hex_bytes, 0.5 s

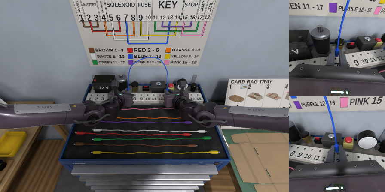R 122 515 530, -24 38 89, 97 0 26, 11. L -85 511 530, 24 38 90, 97 0 -26, 11. Base. Head 0 46. Camera 585, 0 72 70, 100 0 0

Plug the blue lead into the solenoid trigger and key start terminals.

7E57FF822800800800FF77CE7E981B800800800FFF800800800800800
